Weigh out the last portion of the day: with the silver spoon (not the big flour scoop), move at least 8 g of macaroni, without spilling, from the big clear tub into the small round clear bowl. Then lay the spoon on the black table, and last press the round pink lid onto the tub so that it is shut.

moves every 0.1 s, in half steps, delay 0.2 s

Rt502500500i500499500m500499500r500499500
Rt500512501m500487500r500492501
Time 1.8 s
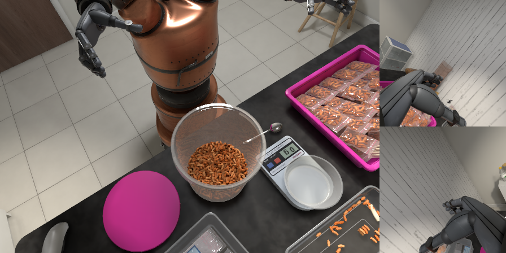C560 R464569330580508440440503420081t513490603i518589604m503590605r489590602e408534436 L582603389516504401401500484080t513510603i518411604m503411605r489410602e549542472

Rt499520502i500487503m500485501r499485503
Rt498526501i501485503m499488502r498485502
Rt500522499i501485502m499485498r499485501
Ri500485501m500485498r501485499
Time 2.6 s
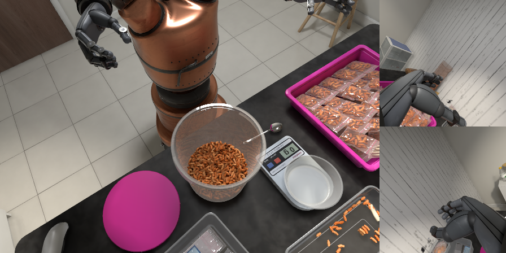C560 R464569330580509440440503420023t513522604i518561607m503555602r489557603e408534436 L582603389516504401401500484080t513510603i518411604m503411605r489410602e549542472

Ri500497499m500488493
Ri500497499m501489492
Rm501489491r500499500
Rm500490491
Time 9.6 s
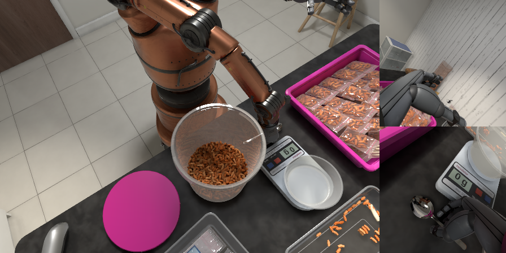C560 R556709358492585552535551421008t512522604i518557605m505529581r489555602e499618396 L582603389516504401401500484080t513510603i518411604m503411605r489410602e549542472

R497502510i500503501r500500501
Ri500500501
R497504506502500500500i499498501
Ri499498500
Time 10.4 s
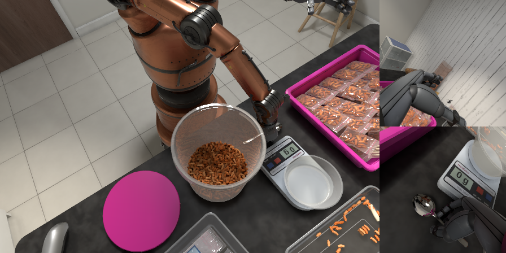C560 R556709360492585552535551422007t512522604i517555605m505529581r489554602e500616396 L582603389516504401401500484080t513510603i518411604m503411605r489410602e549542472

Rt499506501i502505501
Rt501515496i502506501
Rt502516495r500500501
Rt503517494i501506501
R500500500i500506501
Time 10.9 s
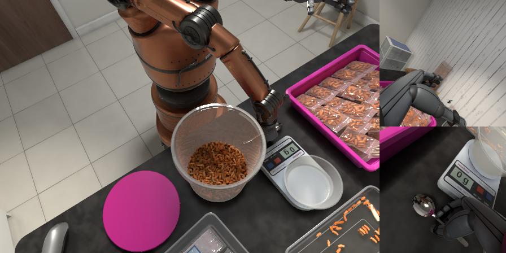C560 R555709360492585552535552422000t514531603i518556605m505530581r489555602e500616396 L582603389516504401401500484080t513510603i518411604m503411605r489410602e549542472

Rt500511496i499505501
Rt499511496i498503501
Rt499510496i498502501r500500499
Rt499509496
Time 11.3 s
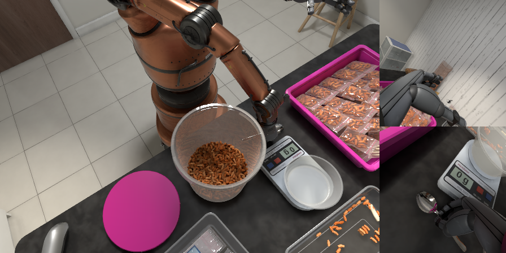C560 R555709360492585552535552422000t516541600i518556605m505530581r489555602e500616396 L582603389516504401401500484080t513510603i518411604m503411605r489410602e549542472

Rt498508497
Rt497507498i501503501
Rt496507497i502503501r501499500
Rr501498501
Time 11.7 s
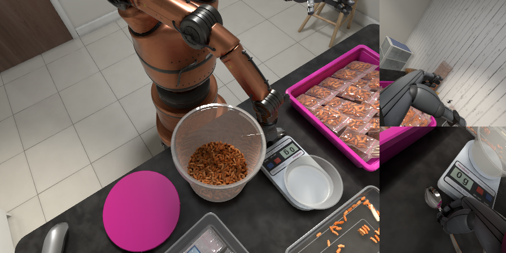C560 R556709360492585552535552422000t516548598i516556605m505530581r489556602e500616396 L582603389516504401401500484080t513510603i518411604m503411605r489410602e549542472

Rt499511493i502504501r499496500
Rt501508495i502504501r499495500
Rt501505496i502505501r499494499
Rt501503497i501505501r500494498
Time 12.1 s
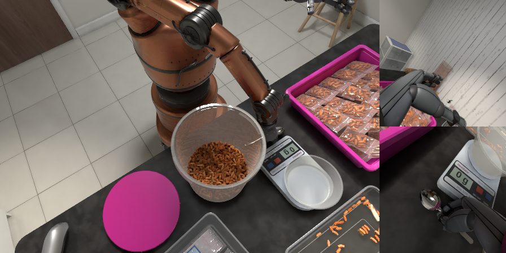C560 R555709360492585552535552422000t516551597i518556605m505530582r489552602e500615396 L582603389516504401401500484080t513510603i518411604m503411605r489410602e549542472

Ri500505500m499499498r500493497
Ri500503500m499498498r501493497
hold
Rt501504498m500499500r502495498
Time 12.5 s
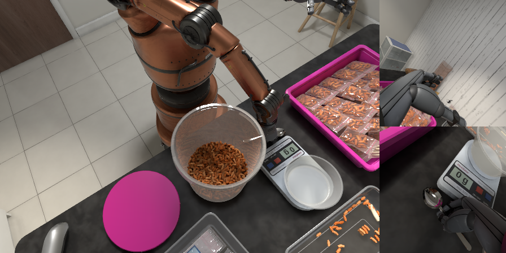C560 R555709360492585552535552422000t517550596i519557605m504528580r489546600e500615396 L582603389516504401401500484080t513510603i518411604m503411605r489410602e549542472

Rt501506497m500501501r502495499
Rt500506498m501502503
Rm501503504
Rt500503498m501504504r500495498
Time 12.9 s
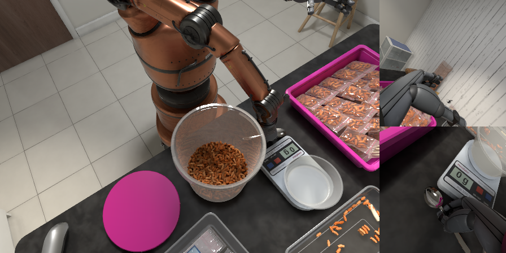C560 R555709360492585552535552422000t517551596i519557605m504528579r491544600e500615396 L582603389516504401401500484080t513510603i518411604m503411605r489410602e549542472

Rt500502498i500502501r500494497
Rm500503503r500493497
Rt500502498
hold
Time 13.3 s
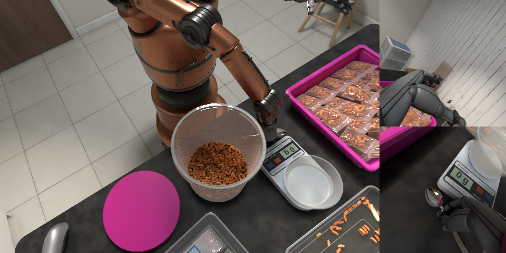C560 R555709360492585552535552422000t517551597i518557605m506528580r490544600e500615396 L582603389516504401401500484080t513510603i518411604m503411605r489410602e549542472

Rr501496498
hold
R500498500m499502502
R500496500r500496498
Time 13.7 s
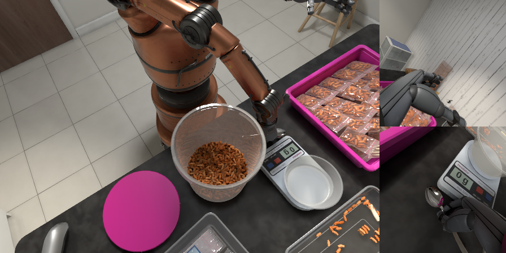C560 R555709360492585552535551422000t517551596i518557605m506528580r490543600e500615396 L582603389516504401401500484080t513510603i518411604m503411605r489410602e549542472

Ri500501500m500502503
Rt499503498i500499500m500502503
Rt499504498i500501500
Rt498505498
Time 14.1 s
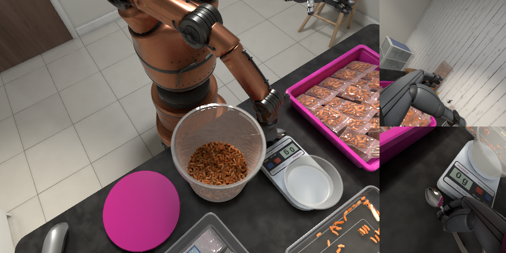C560 R555709360492585552535552422000t517551596i519559606m506528580r490543600e500615396 L582603389516504401401500484080t513510603i518411604m503411605r489410602e549542472

Ri500499500r500494497
Ri499496500m500502502
Ri499495500
Ri499494499
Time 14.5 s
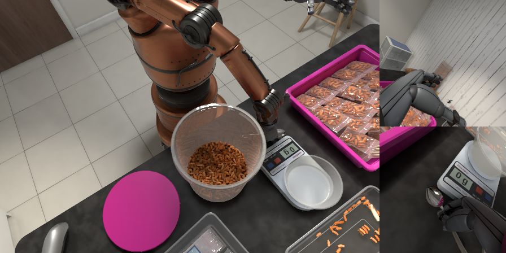C560 R556709360492585552535552422000t516552597i518559606m506528580r489542600e500615396 L582603389516504401401500484080t513510603i518411604m503411605r489410602e549542472

Rt500503497i499493498r502495497
Ri499493498
Rt501502497i500493498m499501502
Rt501502498i500493498
hold
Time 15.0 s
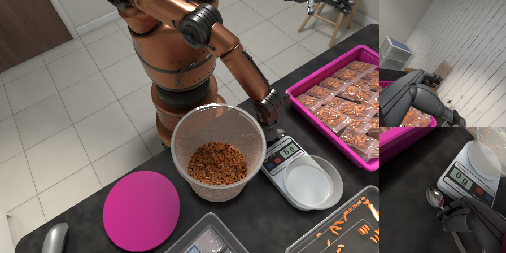C560 R556709359492585552535552422000t516551596i517556605m506528580r490542599e500615396 L582603389516504401401500484080t513510603i518411604m503411605r489410602e549542472

Ri500494499m500502502
Ri500495499
hold
Ri500495499
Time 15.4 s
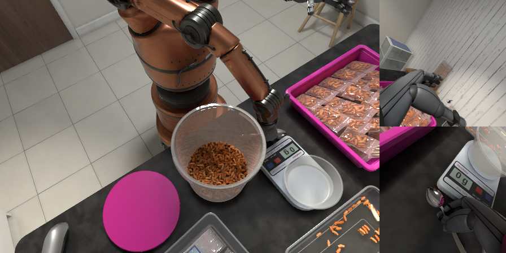C560 R556709359492585552535552422000t517551596i518556605m506527579r490541599e500615396 L582603389516504401401500484080t513510603i518411604m503411605r489410602e549542472

R500498502
R500492502
R502484502
R504470502i499495499
R506454503t500504498
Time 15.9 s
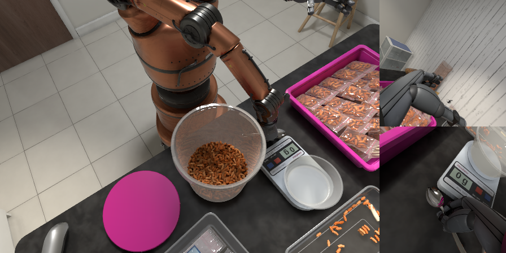C560 R556707360492585552535552422000t517551596i518556605m506527579r490540599e500613396 L582603389516504401401500484080t513510603i518411604m503411605r489410602e549542472

R506444505t499505498e507450511
R506438505t499506498i499495499m500501502
R506448505r500498499
R504462502t499507497i500494499
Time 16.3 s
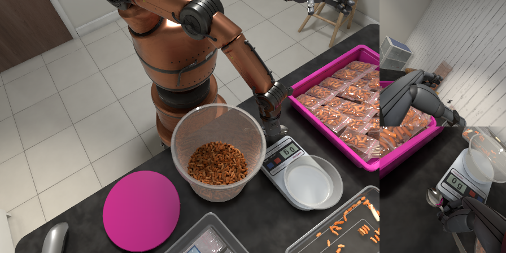C560 R557696361492585552535552422000t517551597i517557606m506527580r490540598e501603397 L582603389516504401401500484080t513510603i518411604m503411605r489410602e549542472

R502480500t499507496m500501501
hold
hold
hold
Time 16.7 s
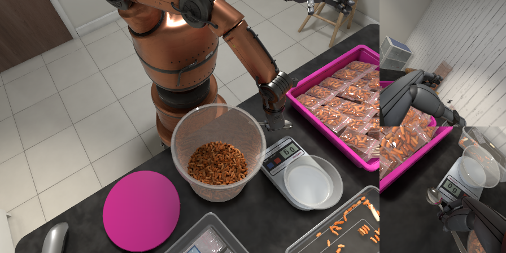C560 R557691361492585552535552422000t516552598i517557606m506528580r490540598e501599398 L582603389516504401401500484080t513510603i518411604m503411605r489410602e549542472

R500486502
R500468502500500502500
R500440500500498504500
R498418502499498506500
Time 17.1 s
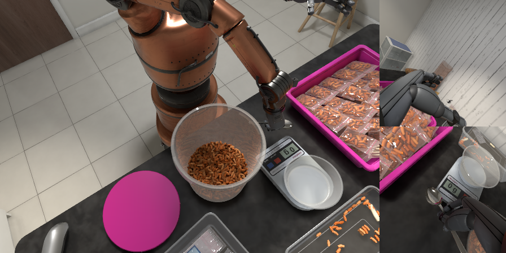C560 R558689361492585553535552422000t516552598i517557606m506528580r490540598e501597399 L582603389516504401401500484080t513510603i518411604m503411605r489410602e549542472

R498402502499500506500
R498398502499500506500
R498396502499498506500
R498398502499498508500
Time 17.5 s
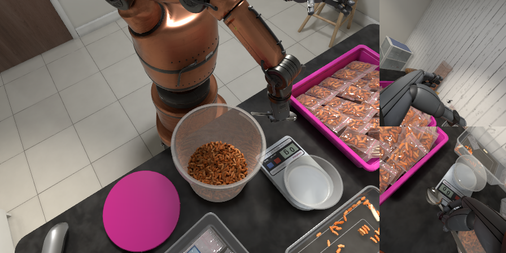C560 R557668362488585552533553422000t516552598i517557606m506528580r490540598e499585401 L582603389516504401401500484080t513510603i518411604m503411605r489410602e549542472

R494404497499498508500
R487410493499498508500
R477420490499498508500
R469428485499498510500
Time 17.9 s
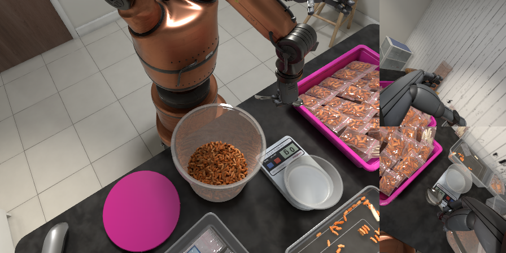C560 R555647361482584551531554422000t516552598i517557606m506528580r490540598e497576404 L582603389516504401401500484080t513510603i518411604m503411605r489410602e549542472

R464438478499498510500
R457448473499500512500
R445456468499500512500
R437466463499498512500
